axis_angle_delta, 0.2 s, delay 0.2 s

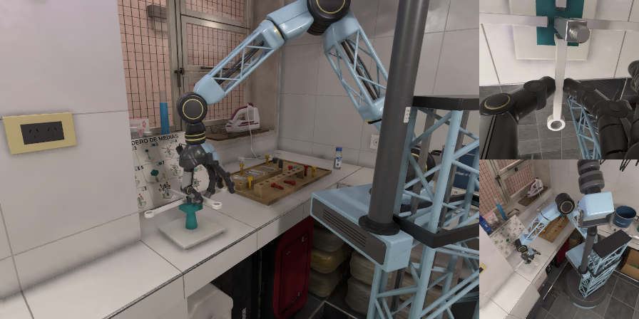R 289 552 157, 3 -10 -99, 39 -91 10, 4, tips 0 -15 175, 30 95 176, 0 12 178, -30 94 176. Base. Camera -502 727 503, 90 -34 -27, -35 -94 1

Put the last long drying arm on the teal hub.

position: 0.0 0.0 -0.5; rotation: 0.90 -0.11 0.42 0.1; gripper: 0.0; thumb: 0.0 1.9 -0.9; index: 0.0 0.0 0.0; middle: 0.0 -3.0 -1.5; ring: 0.0 0.0 0.0
base: 0.0 0.0 0.0
